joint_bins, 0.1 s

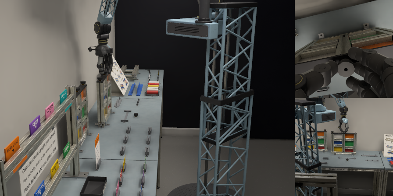R joints -42 60 -20 99 40 28 58, 650 308 1107, 0 0 -100, 47 -88 0, 25, tips 0 -22 175, 30 15 176, 0 27 179, -30 16 176. Torso joints 925. Base. Camera -1246 1716 1621, 70 -66 -28, -69 -73 1

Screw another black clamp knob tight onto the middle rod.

123 130 121 128 139 132 158 17 128 128 128 128 128 128 128 127 128 128 128 128 128 128 128 128
